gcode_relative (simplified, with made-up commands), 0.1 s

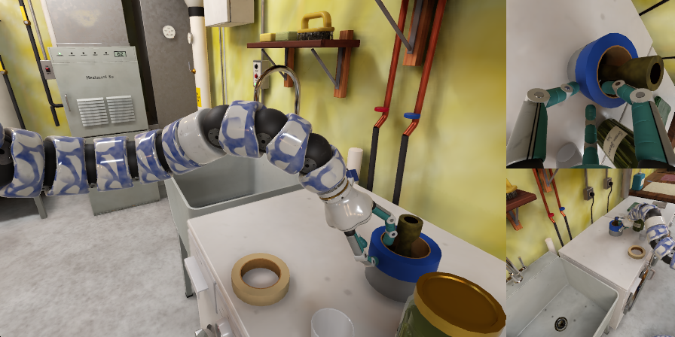R 741 -579 101, 47 -33 -82, -15 -94 30, 40, tips 0 -28 147, 24 14 146, -24 14 147. Camera 289 -797 465, 54 74 -40, 80 -60 -1

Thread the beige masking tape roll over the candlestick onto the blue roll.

G91 G1 X-3.8 Y3.1 Z9.1 A0.0 B0.0 C0.0 S40.1
